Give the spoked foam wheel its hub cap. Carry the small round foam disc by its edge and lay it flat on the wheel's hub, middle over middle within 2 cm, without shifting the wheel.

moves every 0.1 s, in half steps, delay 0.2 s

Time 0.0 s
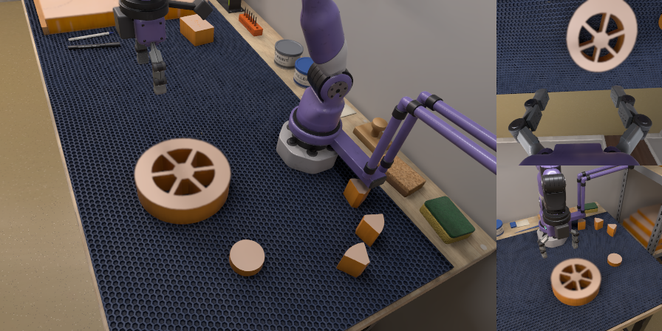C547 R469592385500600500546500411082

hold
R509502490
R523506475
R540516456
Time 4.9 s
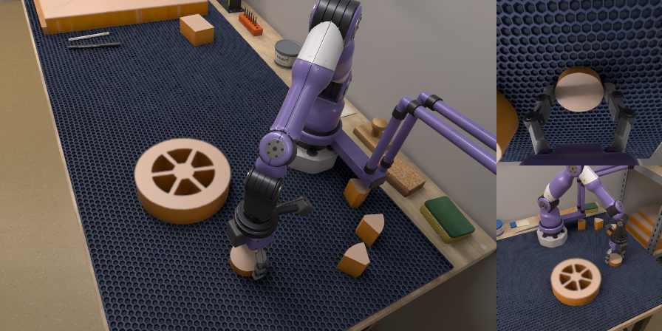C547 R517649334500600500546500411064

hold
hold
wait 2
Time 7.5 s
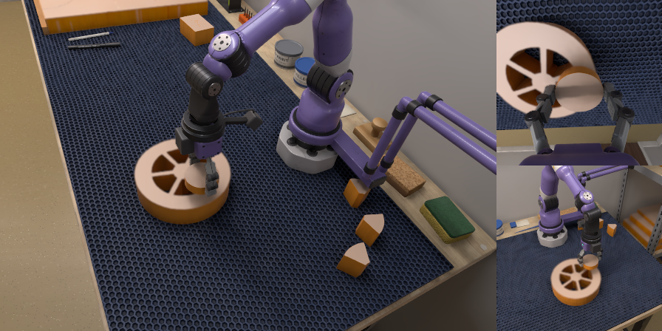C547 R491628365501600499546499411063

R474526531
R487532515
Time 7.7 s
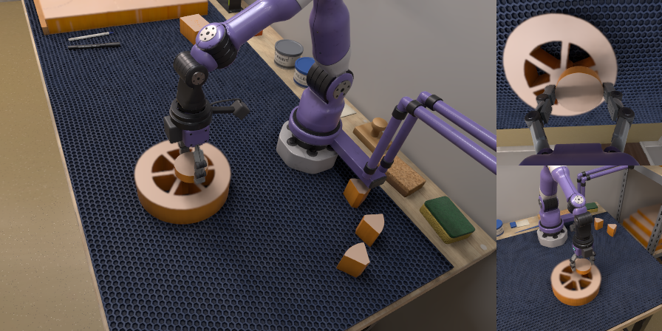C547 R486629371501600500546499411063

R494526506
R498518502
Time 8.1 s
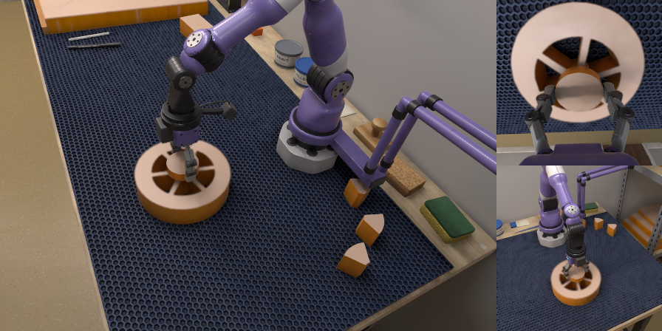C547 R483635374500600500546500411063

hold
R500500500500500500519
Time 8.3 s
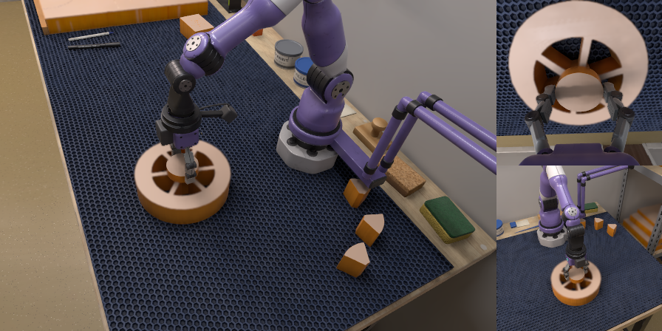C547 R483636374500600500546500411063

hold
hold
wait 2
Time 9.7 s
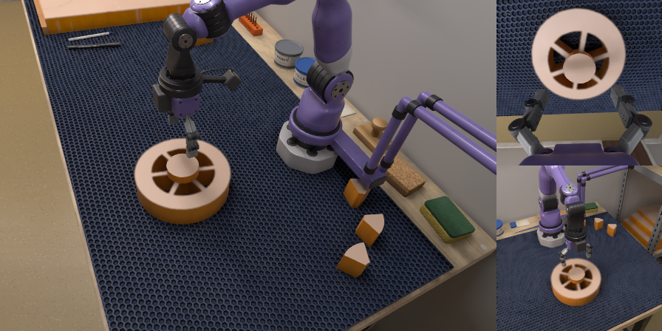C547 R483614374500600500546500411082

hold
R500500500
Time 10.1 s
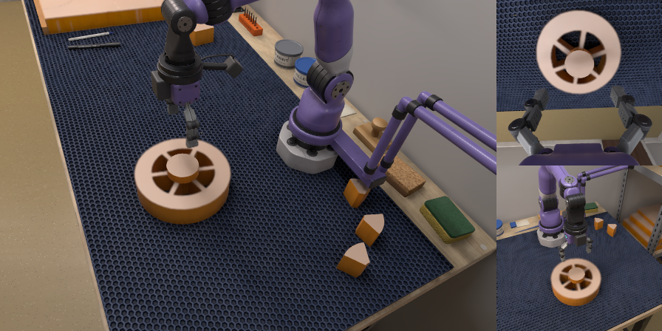C547 R483611374500600500546500411082

hold
hold
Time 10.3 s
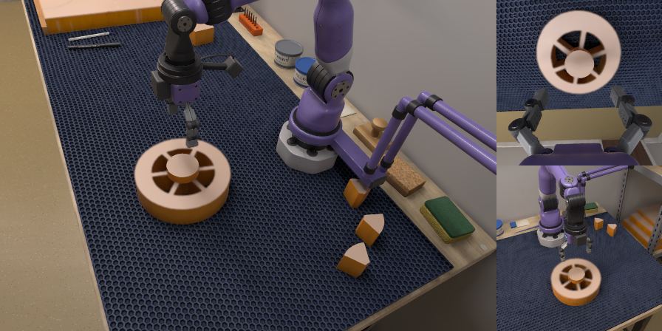C547 R483611374500600500546500411082

hold
hold
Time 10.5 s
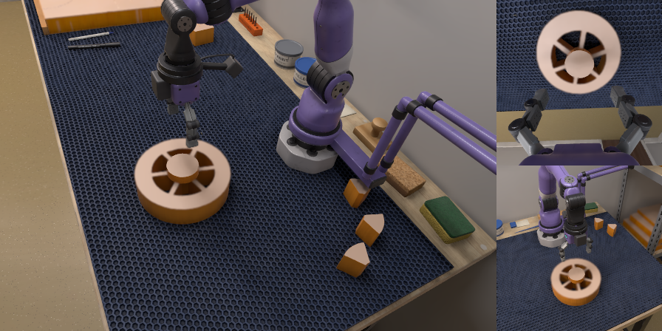C547 R483611374500600500546500411082

hold
hold
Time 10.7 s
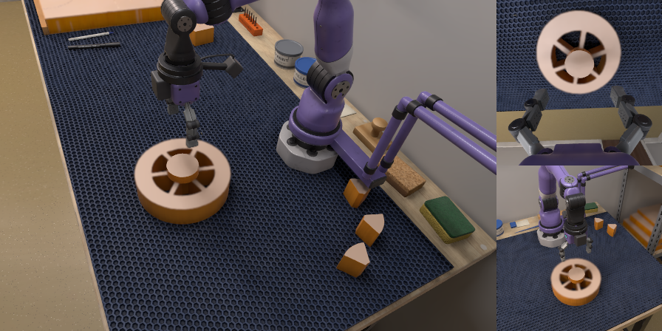C547 R483611374500600500546500411082

done
